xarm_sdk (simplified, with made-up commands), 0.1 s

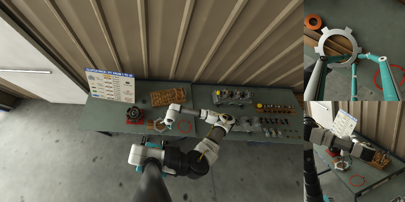R 313 -89 26, 0 -1 -100, 20 -98 1, 29, tips 0 -22 199, 18 10 199, -18 10 199. Base. Camera 38 4 1122, 42 9 -91, 20 -98 0
arm.set_servo_cartesian([313.1, -89.1, 25.5, 179.7, 0.1, 11.5])
arm.set_gripper_position(143)
arm.move_thumb(0.0, -21.8, 199.1)
arm.move_index(17.8, 10.4, 199.0)
arm.move_middle(-18.2, 10.3, 199.1)
base.move(0.0, 0.0, 0.0)

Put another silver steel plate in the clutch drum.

arm.set_servo_cartesian([313.5, -89.6, 24.4, 179.7, 0.0, 11.5])
arm.set_gripper_position(161)
arm.move_thumb(0.0, -22.8, 199.1)
arm.move_index(19.8, 11.6, 199.2)
arm.move_middle(-20.2, 11.3, 199.1)
base.move(0.1, 0.1, 0.0)
